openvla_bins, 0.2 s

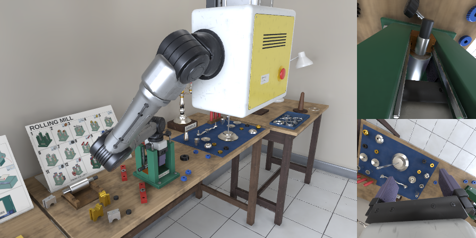R 244 -143 1338, 39 88 25, -12 32 -94, 94. L -99 187 1144, 2 94 33, 74 21 -64, 50. Base. Camera 625, -2 -95 -32

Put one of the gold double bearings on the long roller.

128 128 128 128 128 128 255 127 108 121 128 128 128 136 128 128 128
